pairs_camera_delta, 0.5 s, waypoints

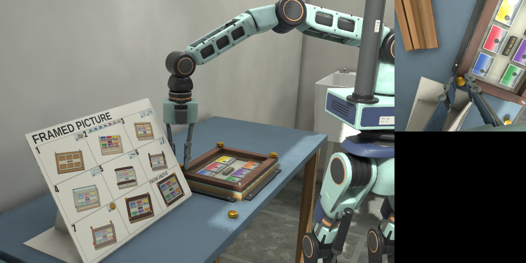R -51 87 1253, -2 96 29, 99 -1 11, 23. Base. Camera 516, 2 -96 -29

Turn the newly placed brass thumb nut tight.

position x=+0 y=+0 z=+0 grip=+15 | base forward=+0 left=+0 turn_left=+0.0
